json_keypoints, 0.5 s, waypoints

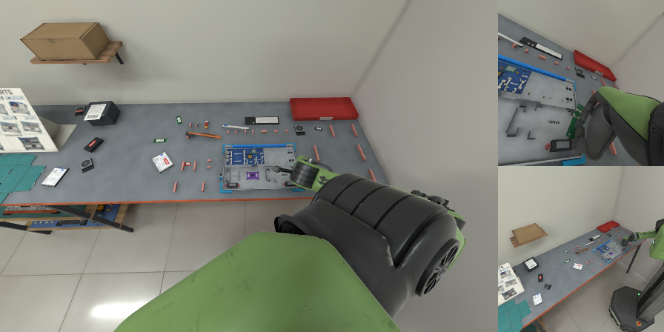R 289 -379 67, 1 -2 -100, 53 -85 2, 4, tips 18 33 107, 19 58 109, 6 45 63, -10 43 55. Base. Camera 107 -36 689, 44 -27 -86, -53 -85 0
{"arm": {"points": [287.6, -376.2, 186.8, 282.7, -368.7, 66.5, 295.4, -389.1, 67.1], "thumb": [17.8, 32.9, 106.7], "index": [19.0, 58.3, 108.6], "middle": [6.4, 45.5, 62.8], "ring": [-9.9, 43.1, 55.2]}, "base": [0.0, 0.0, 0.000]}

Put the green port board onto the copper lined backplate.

{"arm": {"points": [290.6, -401.5, 187.8, 290.1, -398.1, 67.5, 304.2, -412.2, 68.7], "thumb": [17.8, 40.0, 103.2], "index": [20.2, 49.9, 104.0], "middle": [6.4, 45.5, 62.7], "ring": [-9.9, 43.1, 55.1]}}
